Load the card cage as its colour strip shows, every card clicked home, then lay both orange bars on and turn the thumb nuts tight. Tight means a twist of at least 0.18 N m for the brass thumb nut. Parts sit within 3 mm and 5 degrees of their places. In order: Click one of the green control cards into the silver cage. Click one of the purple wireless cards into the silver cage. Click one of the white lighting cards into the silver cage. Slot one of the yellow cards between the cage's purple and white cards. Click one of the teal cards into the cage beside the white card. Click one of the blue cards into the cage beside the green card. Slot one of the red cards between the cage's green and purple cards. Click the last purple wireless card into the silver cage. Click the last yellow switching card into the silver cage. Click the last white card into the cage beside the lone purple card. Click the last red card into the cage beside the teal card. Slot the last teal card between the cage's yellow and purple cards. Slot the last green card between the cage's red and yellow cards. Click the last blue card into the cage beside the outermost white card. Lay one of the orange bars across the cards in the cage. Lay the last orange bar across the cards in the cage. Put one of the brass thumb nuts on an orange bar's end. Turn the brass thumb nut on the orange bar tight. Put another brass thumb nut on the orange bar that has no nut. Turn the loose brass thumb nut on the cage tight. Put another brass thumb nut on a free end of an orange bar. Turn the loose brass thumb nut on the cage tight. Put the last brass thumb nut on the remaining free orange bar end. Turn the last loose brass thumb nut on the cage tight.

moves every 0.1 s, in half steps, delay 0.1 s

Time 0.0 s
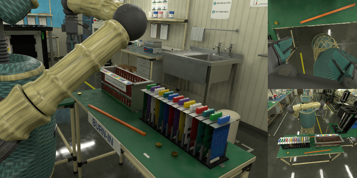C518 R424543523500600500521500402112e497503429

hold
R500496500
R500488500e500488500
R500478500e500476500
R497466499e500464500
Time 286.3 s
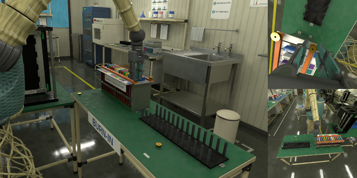C518 R506580540500600499426499433032e452431482

R500498500498386501500
R498498501500386500500e564528427
R498500501500384500500
R499500498500386500500
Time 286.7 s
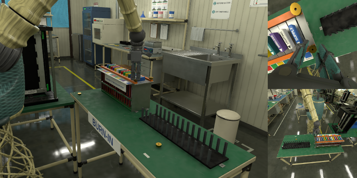C518 R506580540500600499503499400032e465435467

R500500500500386500500e562542435
R498500501498386501500
R500500500498384501500
R500500500501384502500e551552445
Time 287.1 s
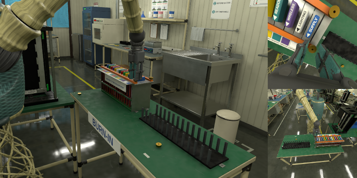C518 R506580540500600499577499437032e478443453

R498500501501386502500
R500500500500386500500e544550454
R500500500500384500500
R498500501500386500500e535550464
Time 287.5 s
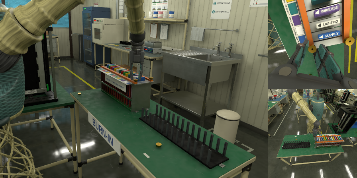C518 R506580540500600499599500517032e488454443

R498500501500390500500
R497500499500392500500e528544472
R498498501500392500500
R498500501500390500500e523540478
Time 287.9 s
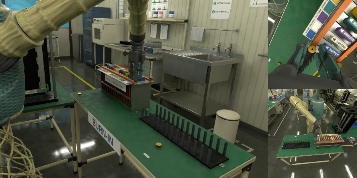C518 R506580540500600499553501585032e495464436

R500500500500390500500
R500502500500396500500e519536482
R498500501500408500500
R498500501500424500500
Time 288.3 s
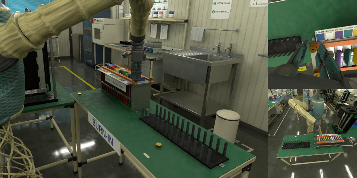C518 R506580540500600499485501599032e499472431

R499498503500444500500e508518493
R500508500500466500500
R500518500
R498518501500498500500
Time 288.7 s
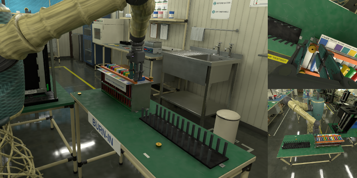C518 R506580540500600499437501578032e501476430

R498508501
hold
hold
R500500500500500500468
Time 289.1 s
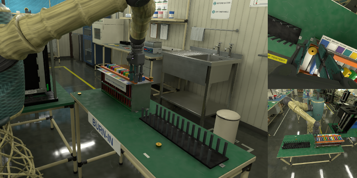C518 R506583540500600499437501577032e501477431

hold
R498500501
hold
hold
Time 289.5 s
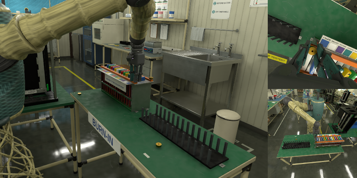C518 R506583541500600499436501577022e501477431

R500498500500516500500
R500498500500538500500
R500498500500564500500e493484505
R500498500500590500500
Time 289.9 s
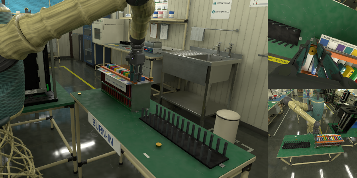C518 R506583541500600499447501585021e501475431

R500498500500602500500e486470514
R500498500500606500500
R500498500500606500500e481466518
R500498500500608500500
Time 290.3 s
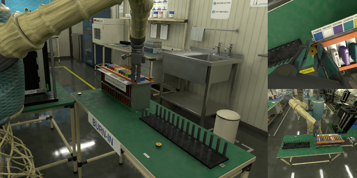C518 R506583540500600499516501599021e498469434

R500498500499612498500e475460525
R500498500499612498500
R500498500500612500500
R500498500500610500500e466454535
